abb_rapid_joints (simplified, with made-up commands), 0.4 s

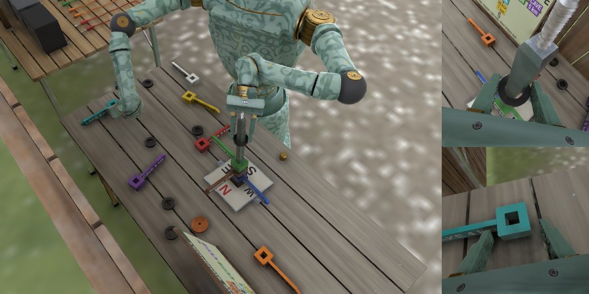R joints 100 31 -125 76 -146 120 117, 526 -391 732, -23 -71 -67, -95 31 0, 68. L joints 112 42 -92 125 92 -123 -39, 570 202 973, 70 26 -67, 34 -94 0, 44. Torso joints 205. Base. Camera 1187 500 1871, -50 -30 -81, -50 86 -1
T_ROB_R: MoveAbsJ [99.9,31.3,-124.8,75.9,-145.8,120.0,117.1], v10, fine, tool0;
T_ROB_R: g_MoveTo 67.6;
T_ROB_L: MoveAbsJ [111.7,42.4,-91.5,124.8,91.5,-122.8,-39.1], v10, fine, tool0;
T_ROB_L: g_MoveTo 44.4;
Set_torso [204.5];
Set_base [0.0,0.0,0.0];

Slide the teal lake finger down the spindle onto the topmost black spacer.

T_ROB_R: MoveAbsJ [100.2,31.5,-124.8,76.0,-145.7,120.0,116.9], v10, fine, tool0;
T_ROB_R: g_MoveTo 6.6;
T_ROB_L: MoveAbsJ [99.4,42.1,-96.7,124.2,73.5,-116.9,-37.8], v300, fine, tool0;
T_ROB_L: g_MoveTo 34.5;
Set_torso [202.5];
Set_base [0.0,-0.2,0.0];
